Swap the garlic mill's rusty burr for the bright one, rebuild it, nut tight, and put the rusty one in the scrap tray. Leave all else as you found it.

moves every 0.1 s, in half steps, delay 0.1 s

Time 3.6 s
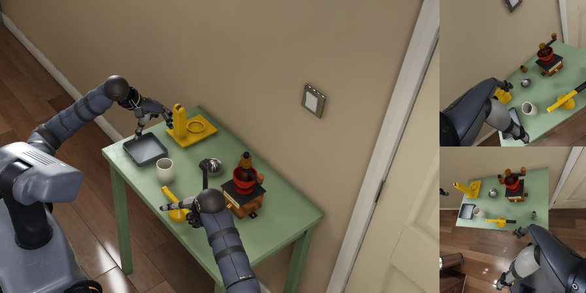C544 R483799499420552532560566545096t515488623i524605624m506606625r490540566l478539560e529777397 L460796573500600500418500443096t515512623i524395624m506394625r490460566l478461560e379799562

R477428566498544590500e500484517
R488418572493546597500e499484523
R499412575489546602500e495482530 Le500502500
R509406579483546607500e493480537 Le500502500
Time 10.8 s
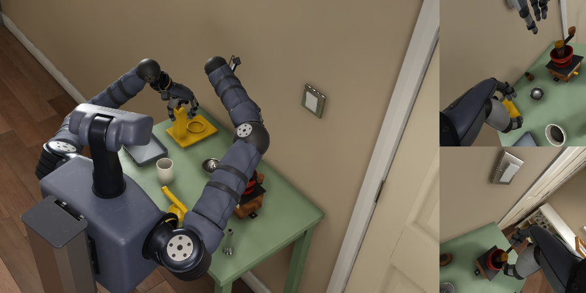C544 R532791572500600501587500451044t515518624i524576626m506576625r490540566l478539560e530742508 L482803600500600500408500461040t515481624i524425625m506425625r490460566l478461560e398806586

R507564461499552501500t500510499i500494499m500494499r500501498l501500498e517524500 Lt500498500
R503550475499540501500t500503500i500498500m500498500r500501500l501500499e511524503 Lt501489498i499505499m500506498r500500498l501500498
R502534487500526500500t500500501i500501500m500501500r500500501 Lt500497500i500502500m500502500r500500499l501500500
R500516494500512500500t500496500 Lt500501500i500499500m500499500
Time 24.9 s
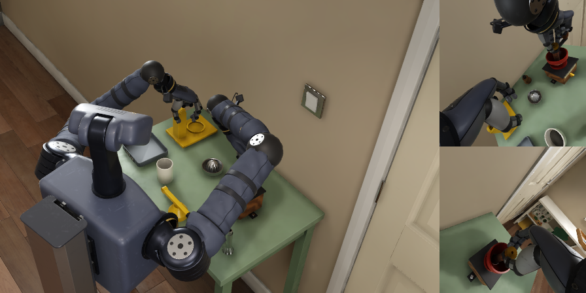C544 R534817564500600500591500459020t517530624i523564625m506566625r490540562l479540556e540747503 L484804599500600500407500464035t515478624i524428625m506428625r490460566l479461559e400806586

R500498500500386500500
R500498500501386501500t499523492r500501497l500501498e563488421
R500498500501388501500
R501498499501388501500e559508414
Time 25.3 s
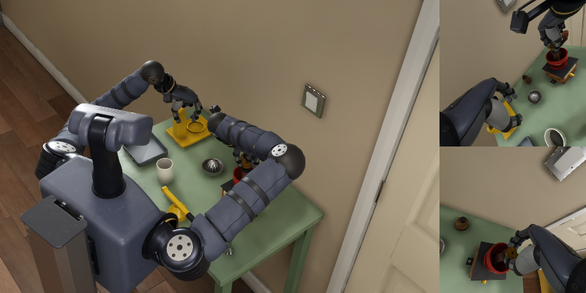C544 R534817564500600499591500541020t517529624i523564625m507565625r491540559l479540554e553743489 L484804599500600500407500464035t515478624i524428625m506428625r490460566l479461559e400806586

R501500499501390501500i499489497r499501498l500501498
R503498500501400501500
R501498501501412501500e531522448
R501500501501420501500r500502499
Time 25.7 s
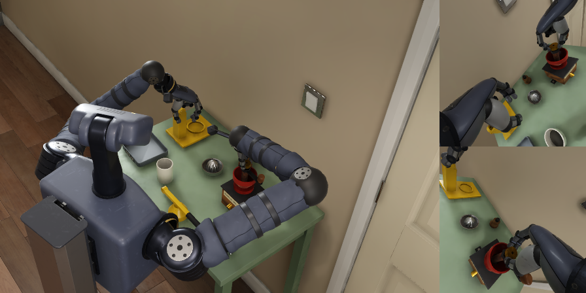C544 R534817563500600499535501594020t516529624i524563625m507565625r490541556l478541551e564747472 L484804599500600500407500464035t515478624i524428625m506428625r490460566l479461559e400806586

R501498501501426501500t499522492i498490497m499489496
R503498503501430501500
R503500503501430501500t499521493i499491497e511540497
R503498503501428501500m500490496
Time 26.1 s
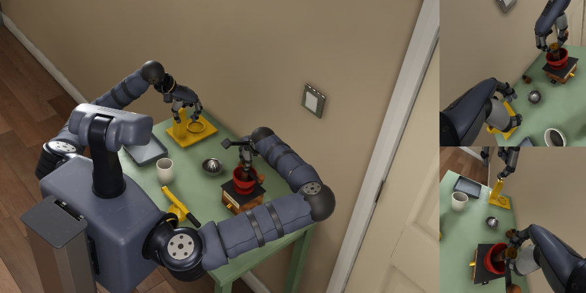C544 R534817563500600499473501596020t516529624i523563625m506565625r490543556l478541551e569755467 L484804599500600500407500464035t515478624i524428625m506428625r490460566l479461559e400806586

R503498503500424500500t499521493
R501500504500418500500
R501500504499406501500t499520493i498492497e481546562
R501500504499394501500
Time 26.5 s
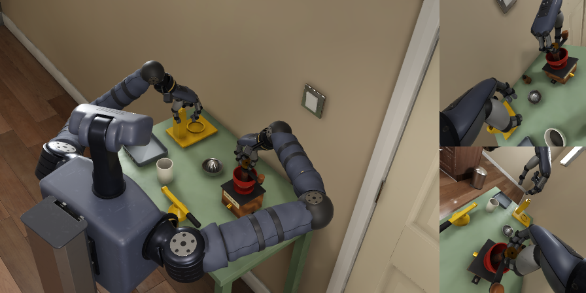C544 R534817563501600500430501572020t516529624i524563625m507565625r490543556l478541551e569764471 L484804599500600500407500464035t515478624i524428625m506428625r490460566l479461559e400806586

R500500506499388501500e449524595
R498500504499388501500t499522492i498491497
R498498504499386501500t498523492i498490497m499489496
R498498504499394501500t498517495i499492498m499492497e417496595
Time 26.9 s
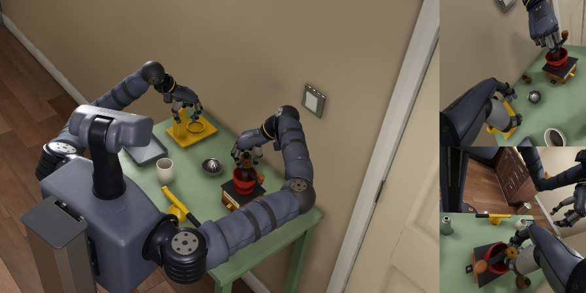C544 R535817563500600500401500489020t517529624i524564625m507565625r490543556l478541551e555770495 L484804599500600500407500464035t515478624i524428625m506428625r490460566l479461559e401806587

R496498504499420501500t499504499i500497499m500497499
R494498503499450499500t500499500i500501500m501501500
R496498501499476499500t499497500i500502500m501502500
Rt499497500i500503500m500504500
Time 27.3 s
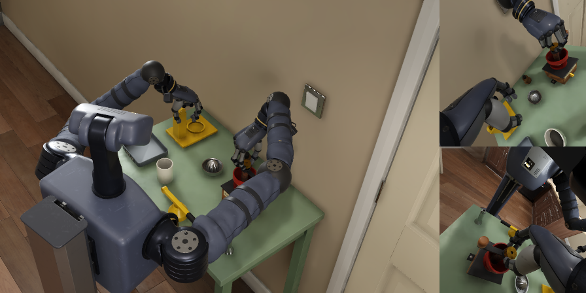C544 R535817563500600500419500442023t518527624i524565625m507566625r490543556l478541551e546769504 L484804599500600500407500464035t515478624i524428625m506428625r490460566l479461559e400806586

R499500501t498496500i500504500m500505500
Rt498496500i500505500r500499502l501498503
Rm500502500r500498506l500498505
Rr500498504l500499504
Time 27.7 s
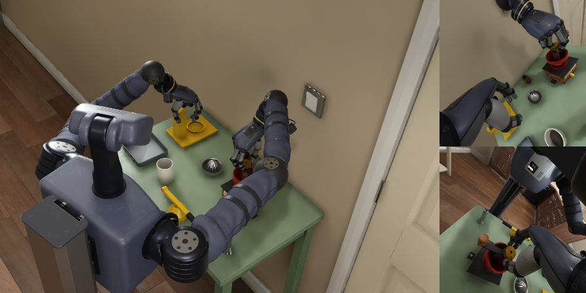C544 R534817564500600500419500441031t516524624i524569625m507571625r490543556l479541551e545769505 L484804599500600500407500464035t515478624i524428625m506428625r490460566l479461559e400806586

Rr500497504l500499502
R501500499r500499505l500500502
hold
hold
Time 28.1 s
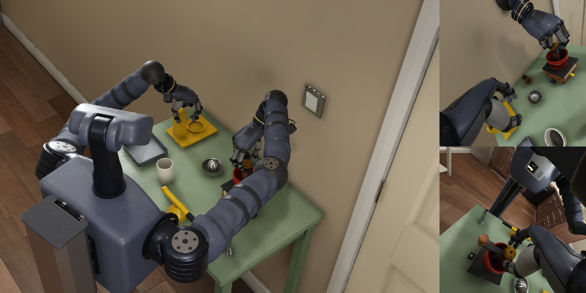C544 R534817564500600500419500441034t516522624i524571625m507571625r490539562l478539556e545769505 L484804599500600500407500464035t515478624i524428625m506428625r490460566l479461559e400806586

R501500499500508500500r500500502l501500502
R501500499500546500500r500500501
R500500500500588500500e571502427
R503498497500610500500l500500501
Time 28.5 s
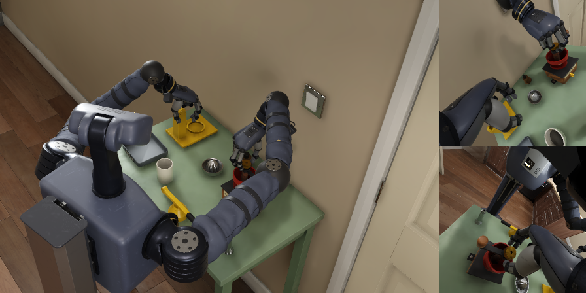C544 R534817564500600500408500461034t516522624i524571625m507571625r490540566l479539558e553770498 L484804599500600500407500464035t515478624i524428625m506428625r490460566l479461559e400806586

R502498496500614500500l500500501e578492393
R499500499501614501500
R497498500501612501500e551474402
R497496500503604500500
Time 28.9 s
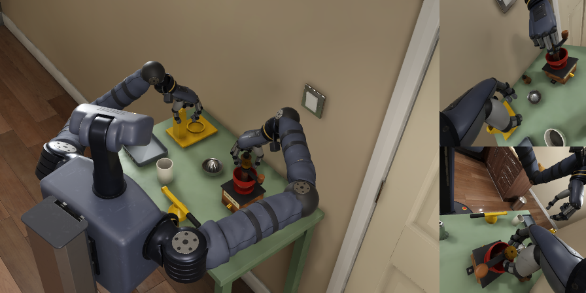C544 R535817563501600499405501532034t516522624i524571625m507571625r490540566l479539559e564769482 L484804599500600500407500464035t515478624i524428625m506428625r490460566l479461559e400806586

R499498499503596500500e519444435
R499500499503586503500e504430455
R499498499501576501500
R500498500500570500500
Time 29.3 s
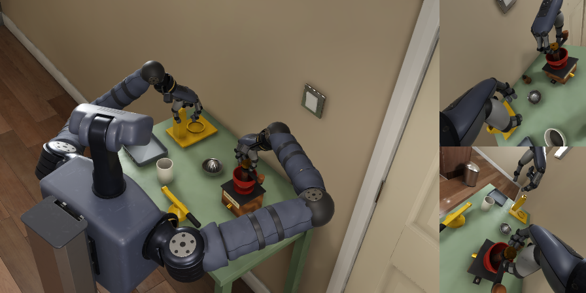C544 R535817563500600499449501586034t516522624i524571625m507571625r490540566l479539559e569757469 L484804599500600500407500464035t515478624i524428625m506428625r490460566l479461559e400806586

R499500501501568499500
R499500499500568500500e478454512
R499500499500568500500e490488515
R500500500500572500500e499520523
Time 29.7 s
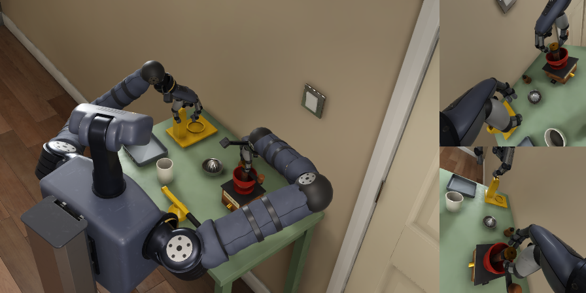C544 R535817563500600499498501600034t516522624i524571625m507571625r490540566l479539559e565744468 L484804599500600500407500464035t515478624i524428625m506428625r490460566l479461559e400806586

R500500503500586500500e496532540
R501500501500602500500
R499500501501612499500
R497498503500614497500e443486588
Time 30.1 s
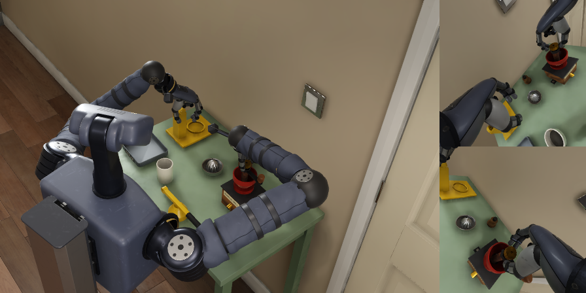C544 R535817563499600499557501582034t516522624i524571625m507571625r490540566l479539559e563748476 L484804599500600500407500464035t515478624i524428625m506428625r490460566l479461559e400806586

R497500500499614499500
R500500500497614500500t499503500i500497500m500497500
R501502499497612500500t499504500i500496500m500495500e439514575
R499500499497612500500t500504500i500496500
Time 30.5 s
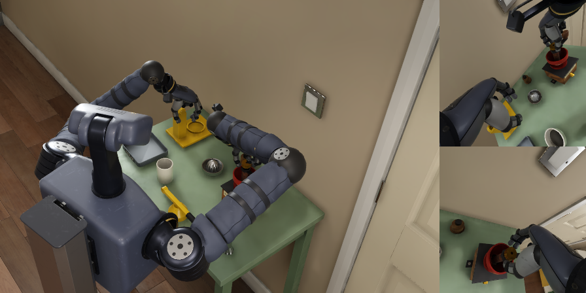C544 R535817564500600501599500513033t515522624i524571625m507571625r490540566l479539559e551748494 L484804599500600500407500464035t515478624i524428625m506428625r490460566l479461559e400806586

R497500497499614501500t500499500i500496500m500495500e442520561
R499502499499610501500i500496500m500496500e444514551
R499500501500584500500t500499500i500498500m499500500
R499500501500548500500t501510498i499498499m499497498r500500499l500500499e477508516
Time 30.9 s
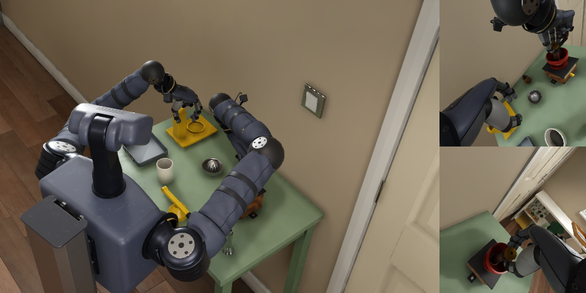C544 R535817563500600500576500435026t515524624i524566625m507565625r490540566l479539559e539751506 L484804599500600500407500464035t515478624i524428625m506428625r490460566l479461559e400806586

R499500499500484500500t502520495i498494498m499492496r500500497l500500497
R499498499500424500500t502526492i498490497m500488495l501500497e518458472
R500498497500394500500t501523493r500500497
R500498497500388500500i499489497m500488496r500500497l501501498
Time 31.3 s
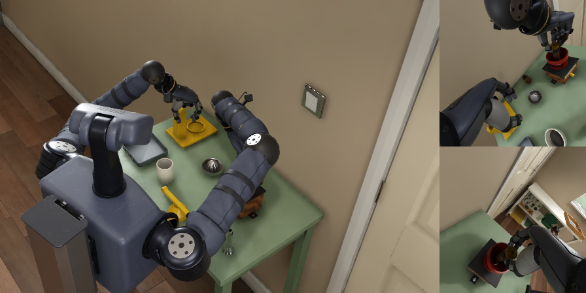C544 R535817564500600500580500440021t516529624i523565625m506565625r490540564l479539557e538748506 L484804599500600500407500464035t515478624i524428625m506428625r490460566l479461559e400806586

R501498499500386500500l500500498
R501498499500386500500m499488495r500500497l500500498
R501498499500388500500r500500497l500500498
R501498499501388501500e563498415
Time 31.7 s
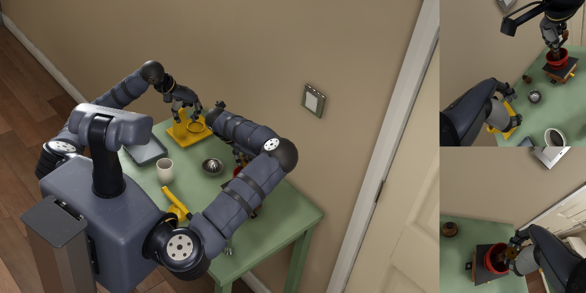C544 R534817564500600500598500519020t516528624i524563625m506564625r490540561l479540555e549742493 L484804599500600500407500464035t515478624i524428625m506428625r490460566l479461559e400806586

R501498499501386501500t500523492r500501498l500501498
R501498499500388500500
R501498499501400501500e544522430
R503498500501412501500r499501498l500501499
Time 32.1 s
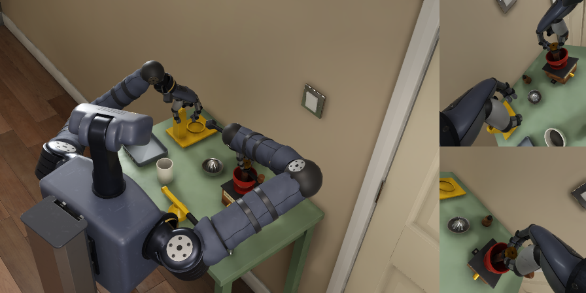C544 R534817563500600499553501585020t516529624i524563625m506564625r491540558l479541552e561745476 L484804599500600500407500464035t515478624i524428625m506428625r490460566l479461559e400806586

R503498500501418501500
R503498500501424501500
R503498500501430501500t500522492r500502499
R503498500501432501500e511536495
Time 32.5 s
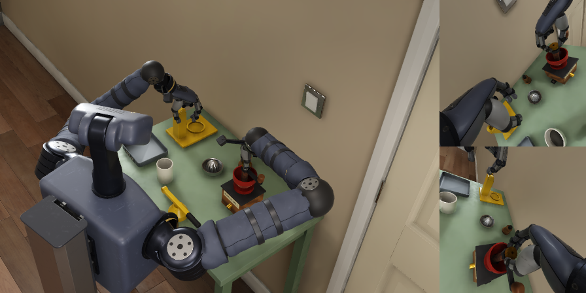C544 R534817563500600499494501600020t516529624i524564625m506564625r490541556l478542551e567750468 L484804599500600500407500464035t515478624i524428625m506428625r490460566l479461559e400806586

R503498500501428501500
R503498503501424501500
R503498503501422501500
R503498503501410501500e486546555
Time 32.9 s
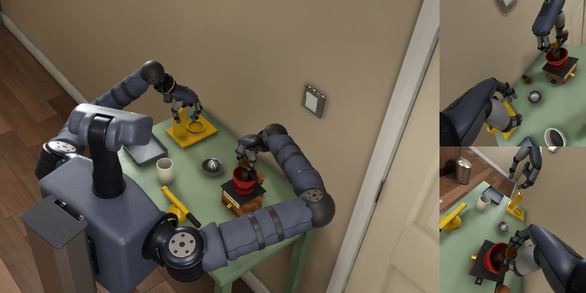C544 R534817563501600499438501579020t516529624i524564625m506564625r490543556l478542551e569763470 L484804599500600500407500464035t515478624i524428625m506428625r490460566l479461559e400806586

R503498503499396501500
R500498503499388501500t498522493
R500498503500386503500e439516602
R500498503500386503500
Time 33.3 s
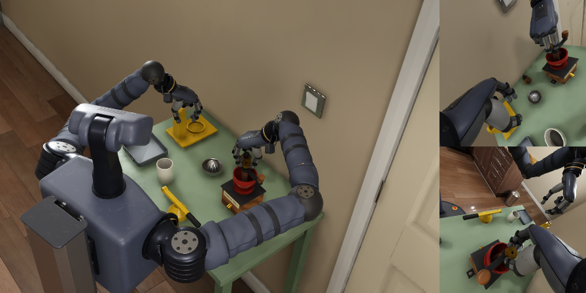C544 R535817563501600499403501525020t516529624i524564625m506565625r490543556l478542551e564769483 L484804599500600500407500464035t515478624i524428625m506428625r490460566l479461559e400806586

R500498503500390500500t499518494i499492497m500491496
R497498503500414500500t500507498i499497499m500496499
R497498503499450501500t501499500i500501500m500501500
R499498501499514499500t500498500i500502500m500502500e506492494
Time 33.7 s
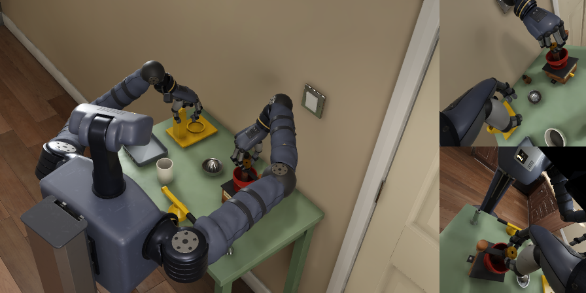C544 R535817563500600500413500451021t516529624i524564625m506565625r490543556l478542551e549770502 L484804599500600500407500464035t515478624i524428625m506428625r490460566l479461559e400806586

R500500500499574499500t499497500i500503500m500503500
R500500497500606500500t498496500i500503500m500504500e580498413
R501500499501614501500t499496500i500505500m500504500r500499502l500499503
R501498499501614501500r500498506e566486396
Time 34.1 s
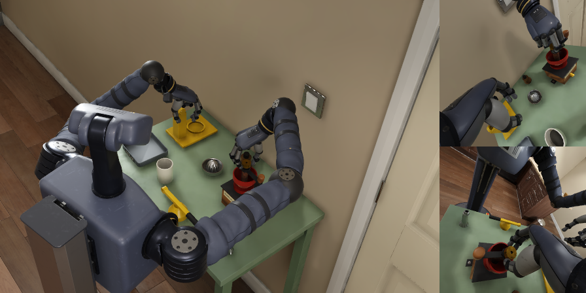C544 R535817564501600500401501488028t516525624i524568625m506568625r490543556l478542551e557769493 L484804599500600500407500464035t515478624i524428625m506428625r490460566l479461559e400806586

R499498499501612501500r500499504
R499498499501606501500r500499503l501499505
R499498499501598501500r500498504e519444435
R500498500501588501500
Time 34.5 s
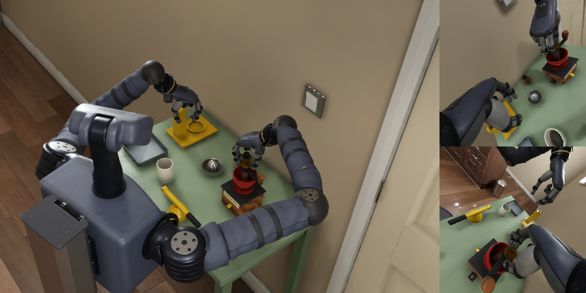C544 R535817563501600499423502564034t515522624i524572625m506571625r490541561l478540555e568765473 L484804599500600500407500464035t515478624i524428625m506428625r490460566l479461559e400806586

R499498501503576500500m501500500l500500502e494428473
R499500501503568500500r500500502
R500498500501566501500
R500500500499566501500r500501501l500499501
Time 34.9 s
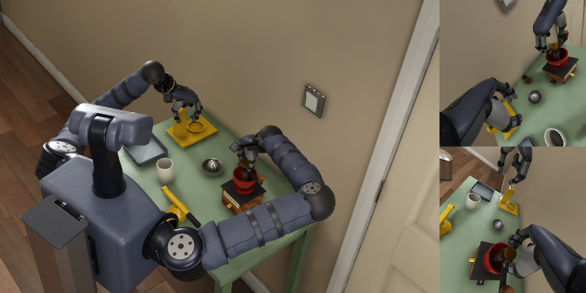C544 R535817563500600500477500597034t515522624i524572625m507571625r490539565l479540559e566747467 L484804599500600500407500464035t515478624i524428625m506428625r490460566l479461559e400806586

R499500499499566501500r500501501e483474517
R500500500500568500500e497512520
R500500500501580499500e501534533
R501498501500598500500
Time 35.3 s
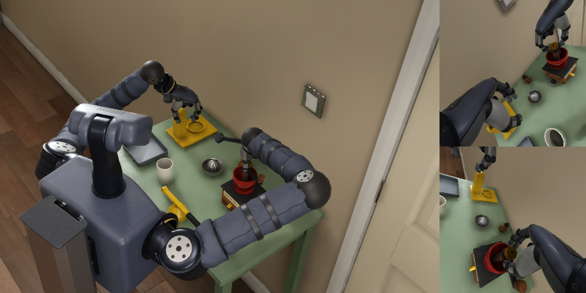C544 R535817563500600500527501596034t515522624i524572625m507571625r490540566l478539560e564746472 L484804599500600500407500464035t515478624i524428625m506428625r490460566l479461559e400806586

R500500503500610500500
R497498503499612499500
R496500501499612499500e438494589
R500500500499614499500
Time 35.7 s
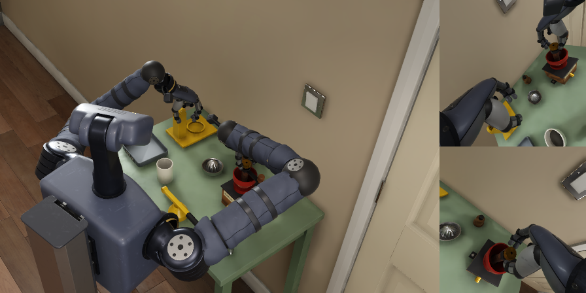C544 R535817563499600500582500557034t515522624i524572625m507571625r490540566l478539560e558746484 L484804599500600500407500464035t515478624i524428625m506428625r490460566l479461559e400806586

R501502499497614500500e434504576
R499502499497614500500
R499500499497614500500e442522561
R497500500499612501500e446526554
